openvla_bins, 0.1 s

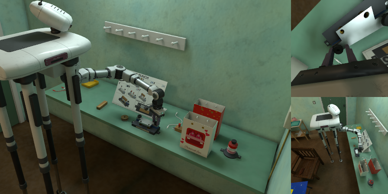R 74 176 1732, -5 87 50, -59 -42 69, 36. Base. Camera 1834, 4 -87 -50

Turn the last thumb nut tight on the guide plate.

128 127 128 126 159 146 1 128 128 128
